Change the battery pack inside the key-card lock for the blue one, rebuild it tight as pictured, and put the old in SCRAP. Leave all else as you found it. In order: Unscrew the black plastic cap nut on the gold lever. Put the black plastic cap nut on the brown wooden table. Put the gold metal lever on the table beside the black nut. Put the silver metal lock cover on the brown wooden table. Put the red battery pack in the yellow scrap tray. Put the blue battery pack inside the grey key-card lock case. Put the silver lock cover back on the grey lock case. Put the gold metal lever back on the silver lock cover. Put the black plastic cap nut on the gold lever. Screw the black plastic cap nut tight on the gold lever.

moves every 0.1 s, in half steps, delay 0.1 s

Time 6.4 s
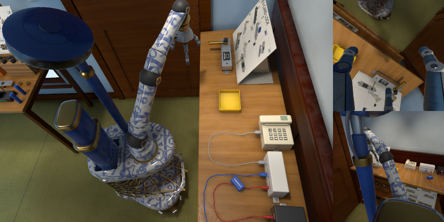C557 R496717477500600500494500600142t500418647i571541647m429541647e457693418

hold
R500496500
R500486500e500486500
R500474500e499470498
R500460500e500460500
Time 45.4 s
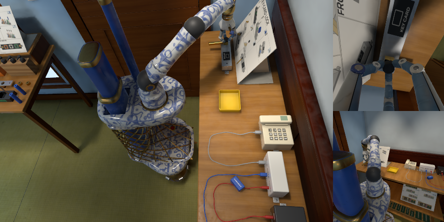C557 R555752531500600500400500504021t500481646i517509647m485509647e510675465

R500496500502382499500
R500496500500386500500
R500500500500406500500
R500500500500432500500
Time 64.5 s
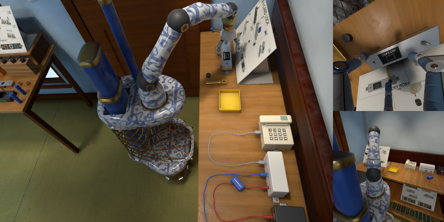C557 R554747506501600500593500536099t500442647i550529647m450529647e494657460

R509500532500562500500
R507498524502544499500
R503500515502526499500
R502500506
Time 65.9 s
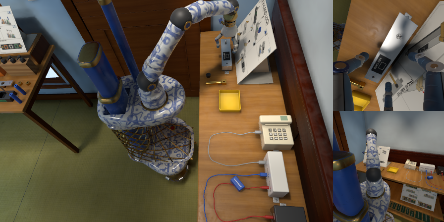C557 R556753513500600500600500493099t500442647i550529647m450529647e497662466

R500552500
R500544500
R500532500
R499520498
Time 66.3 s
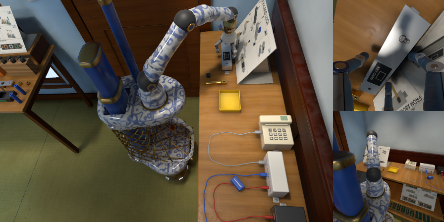C557 R556762514500600500600500493099t500442647i550529647m450529647e500665467

R499510498
hold
hold
hold
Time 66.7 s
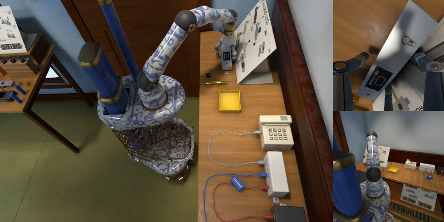C557 R556764513500600500600500493099t500442647i550529647m450529647e500665467

Rt500507500i497498500m504498500
hold
Ri497497500
Rt500501500i497497500m504498500
R500500500t500501500i496497500m504498500
Rt500504500m504497500
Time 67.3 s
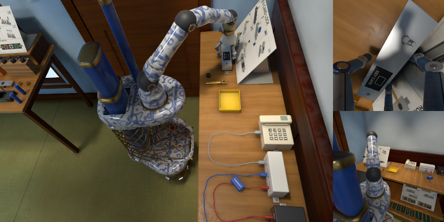C557 R556764513500600500600500493088t500449647i546527647m455526647e500665467

Ri496498500m504497500
Rt500505500i496498500m500499500
Rt500505500i496497500m499500500
Rt500505500i496497500
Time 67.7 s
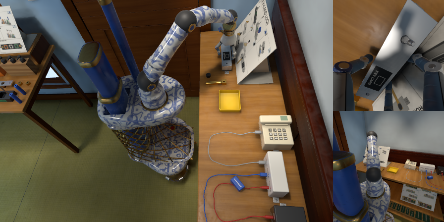C557 R556764513500600500600500493081t500454647i543526647m456526647e500665467

Rt500505500
Rt500499500i496497500
Rt500499500
hold
Ri497496500
hold
Ri497496500
Ri496496500
hold
Ri496496499
hold
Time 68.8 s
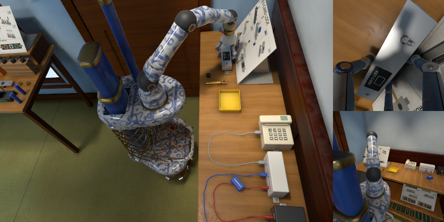C557 R556764513500600500600500493079t500455647i539525647m456526647e500665467

hold
Ri497496500
hold
Ri497496500
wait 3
Rt500501500i500497500m501499500
Rt500505499i495495498m505496499
Rt500506499i493494498m507495499
hold
Rt500506499i494493499m505496500
hold
Rt500507499m503496500
Ri496492499
hold
R500494500
R500484500
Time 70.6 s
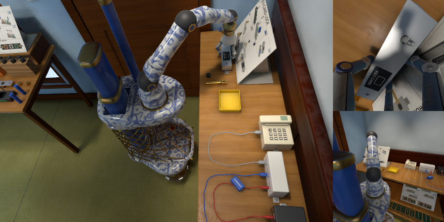C557 R556764513500600500600500493073t500456646i536524646m460524646e500665467

R502466499
R502450499
R500440500t500506499m501495499
R500434500
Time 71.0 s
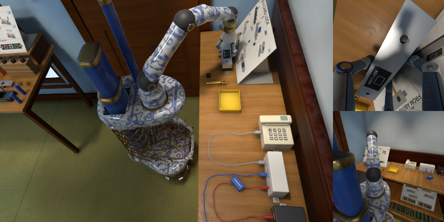C557 R556755513500600500600500493073t500456647i536523646m461524646e498662466

R500440500500500500500
R500452500t500507499i497493500m500496500
R500470500
R500484500
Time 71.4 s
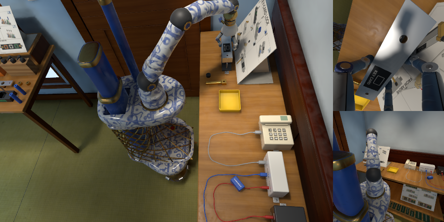C557 R556746513500600500600500493073t500455647i536523646m460523646e495660464

hold
hold
R494488502
R482478505
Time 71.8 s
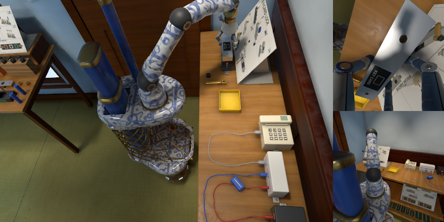C557 R556744514500600500600500493073t500455647i536523647m460523646e495659464

R457480512
R433492518
R416504525
R411516525
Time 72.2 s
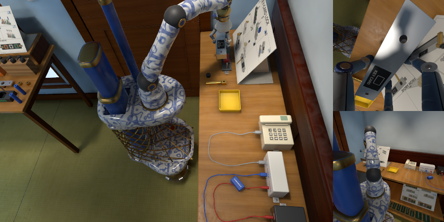C557 R543743517501600500600499493073t500455647i536523647m460523646e487654464

R430540520
R453562512
R477576506
R491576501
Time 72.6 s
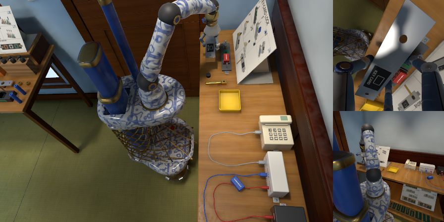C557 R532755520501600500600499493073t500455647i536523647m460523646e485654466

R497562499
R500546500
R500530500
R500518500
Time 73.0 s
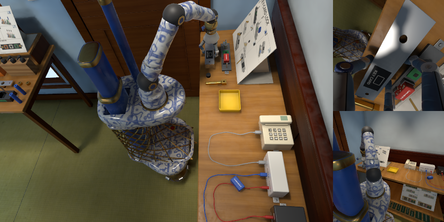C557 R532766520500600500600500493073t500455647i536523647m460523646e489657469

R499508498
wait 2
R500500500
R500502500t500506499i498495499m500497500
Rt500502500i499498500m500499500
Rt500499500i501500500m499500500
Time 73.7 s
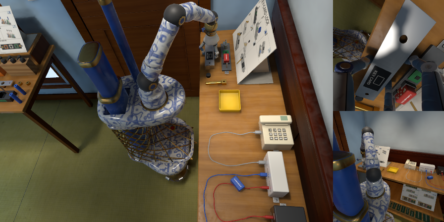C557 R532767520500600500600500493076t500453647i537524647m459524646e489657469

Rt500499500i501501500m499501500
Rt500498500i502501500m498501500
Rt500498500i503501500m497501500
Rt500494500i508503500m494503500
Rt500492500i511505500m492504500
Ri509504500m494504500
Ri505502500m497502500
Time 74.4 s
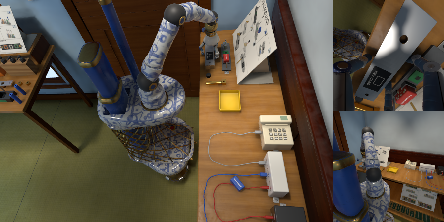C557 R532767520500600500600500493093t500445647i546528647m452527647e489658470

hold
hold
R500482500
R500462500
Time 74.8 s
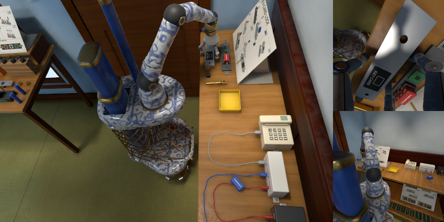C557 R532765520500600500600500493095t500444647i548528647m452528646e489657469

R502442499500502500500
R503430498500508500500
R512430492500524500500
R520440487500544500500t500503500i499499500m503499500
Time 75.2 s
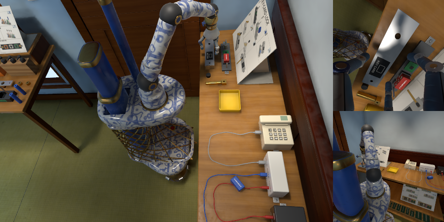C557 R534751519501600500598499481095t500444647i548528647m452528646e484653466

R533462481500568500500t500509500i494496500m507496500
R541482475501586502500t500512500i491494500m511494500
R544494473501594502500t500511500i490494500m510494500
R544498473500596500500t500511500i490494500m510494500
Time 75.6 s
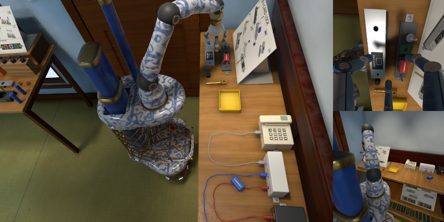C557 R541747515500600501574501433075t500455647i540523647m461523647e484653466

R543500474499594498500t500501500i498499500m502499500
R540500473500590500500t500505499i493496499m507496499
R537500476500578500500t500503500i496498500m503498500
R530500480499564498500t500503499i497498499
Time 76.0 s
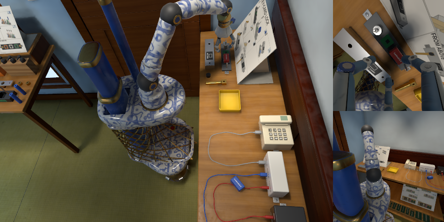C557 R550747509500600500519500402061t500462646i533519647m467519646e487655468

R523500487499546498500t500506499i494496499m506496499
R513500491500532500500t500501500i498499500m501499500
R507500496500516500500t500504500i494497499m505497499
Rt500498501i502501501m498501501
